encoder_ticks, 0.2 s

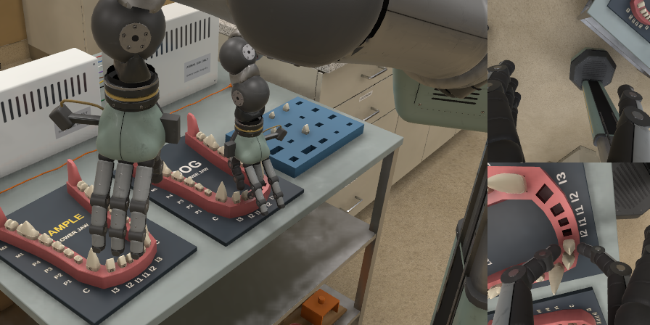R joints 56 48 -97 108 -66 -30 8, 368 -222 72, -1 0 -100, -73 69 1, 20, tips 0 -19 145, 23 94 136, 0 18 147, -23 95 135. L joints 133 60 -129 126 -78 17 -119, 425 318 402, 0 0 -100, 0 -100 0, 126, tips 0 76 145, 23 -74 147, 0 -74 147, -23 -74 147. Torso joints 902. Base. Camera 203 929 882, 13 -83 -54, -98 -18 5
2690,2589,947,3276,1302,1703,2144,20,0,-19,145,23,94,136,0,18,147,-23,95,135,3563,2727,586,3479,1158,2237,691,126,0,76,145,23,-74,147,0,-74,147,-23,-74,147,902,0,0,2048

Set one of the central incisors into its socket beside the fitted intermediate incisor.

2713,2629,959,3320,1271,1720,2147,22,0,-21,145,23,101,131,0,19,147,-23,101,130,3564,2726,586,3480,1158,2237,692,126,0,76,145,23,-74,147,0,-74,147,-23,-74,147,902,0,0,2048
